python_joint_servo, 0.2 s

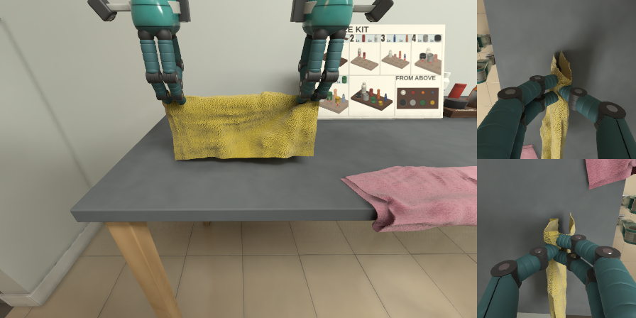R joints 86 43 -60 83 82 -97 -124, 532 -119 987, 7 0 -100, -100 -1 -7, 0, tips 0 -6 143, 12 5 144, -12 2 146. L joints 99 47 -82 86 -85 82 60, 526 110 987, 9 0 -100, 100 1 9, 0, tips 0 12 145, 12 -4 146, -12 -3 146. Torso joints 483. Base. Head 0 32. Camera 198 0 1061, 85 0 -52, 0 -100 0
right.servo_j([1.494, 0.746, -1.045, 1.456, 1.430, -1.685, -2.165])
right.gripper.move(0.000)
right.move_thumb(0.000, -0.006, 0.143)
right.move_index(0.012, 0.005, 0.144)
right.move_middle(-0.012, 0.002, 0.146)
left.servo_j([1.736, 0.816, -1.438, 1.497, -1.477, 1.426, 1.048])
left.gripper.move(0.000)
left.move_thumb(0.000, 0.012, 0.145)
left.move_index(0.012, -0.004, 0.146)
left.move_middle(-0.012, -0.003, 0.146)
torso.move(0.483)
base.move(0.000, 0.000, 0.000)
head.move(0.002, 0.551)

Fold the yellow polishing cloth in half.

right.servo_j([1.436, 0.793, -1.056, 1.621, 1.357, -1.629, -2.066])
right.move_thumb(0.000, 0.011, 0.133)
right.move_index(0.012, -0.006, 0.138)
right.move_middle(-0.012, -0.016, 0.137)
left.servo_j([1.709, 0.863, -1.461, 1.651, -1.575, 1.352, 1.165])
left.move_thumb(0.000, -0.011, 0.132)
left.move_index(0.012, 0.013, 0.137)
left.move_middle(-0.012, 0.015, 0.136)
